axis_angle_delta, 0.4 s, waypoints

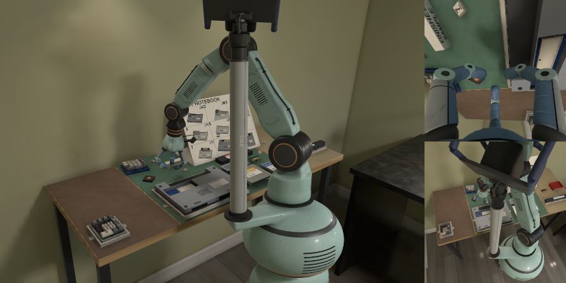R 353 318 929, 7 9 -99, -93 36 -3, 33, tips 0 -25 132, 21 12 133, -21 12 133. Base. Camera -958 622 1617, 86 -32 -39, -33 -94 3

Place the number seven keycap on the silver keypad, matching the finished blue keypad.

position: 8.8 -8.0 -3.4; rotation: -0.74 0.49 0.46 7.7; gripper: 3.3; thumb: 0.0 0.0 0.0; index: 0.0 0.0 0.0; middle: 0.0 0.0 0.0
